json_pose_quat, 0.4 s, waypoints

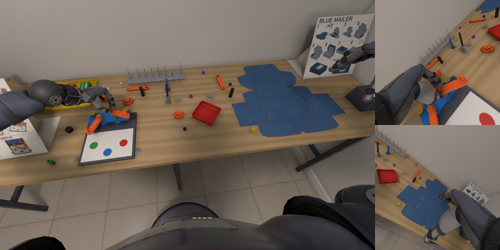R 379 -478 1129, 0 0 -100, 100 0 0, 96, tips 15 -12 123, 21 106 124, 4 106 125, -13 107 122, -28 104 102. L 569 250 915, 1 -14 -99, -93 36 -6, 7, tips 15 -34 124, 24 -53 124, 6 -59 125, -10 -43 56, -22 -42 51. Base. Camera 120 -9 1397, 55 -8 -83, -14 -99 0
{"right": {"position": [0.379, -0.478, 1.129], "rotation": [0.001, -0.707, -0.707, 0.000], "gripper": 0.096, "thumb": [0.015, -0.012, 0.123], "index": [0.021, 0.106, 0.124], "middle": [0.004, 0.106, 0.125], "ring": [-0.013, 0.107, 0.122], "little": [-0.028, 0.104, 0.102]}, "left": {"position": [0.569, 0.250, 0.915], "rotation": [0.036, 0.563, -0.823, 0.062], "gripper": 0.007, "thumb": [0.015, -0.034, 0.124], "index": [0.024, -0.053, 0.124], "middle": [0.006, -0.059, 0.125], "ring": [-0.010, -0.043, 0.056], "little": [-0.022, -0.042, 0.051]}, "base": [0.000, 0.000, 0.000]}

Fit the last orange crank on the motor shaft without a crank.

{"right": {"position": [0.379, -0.479, 1.129]}, "left": {"position": [0.569, 0.249, 0.907], "rotation": [0.038, 0.563, -0.823, 0.064], "gripper": 0.000, "thumb": [0.013, -0.043, 0.121], "index": [0.024, -0.052, 0.124], "middle": [0.006, -0.050, 0.121], "little": [-0.021, -0.042, 0.050]}}
